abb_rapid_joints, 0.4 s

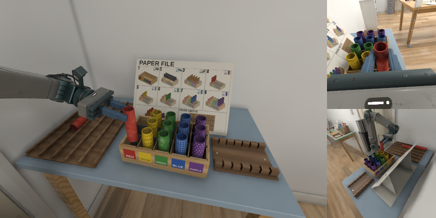R joints -44 -1 -25 120 -69 95 -58, 412 -101 177, 6 -96 -27, -100 -6 0, 29. Torso joints 230. Camera 95 -320 427, 80 26 -54, 30 -95 -1
MoveAbsJ [-44.1,-0.7,-25.4,119.7,-68.9,95.2,-57.7], vmax, fine, tool0;
g_MoveTo 28.8;
Set_torso [230.2];

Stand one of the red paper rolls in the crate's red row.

MoveAbsJ [-43.1,3.3,-25.3,124.9,-67.9,90.3,-50.3], vmax, fine, tool0;
g_MoveTo 22.7;
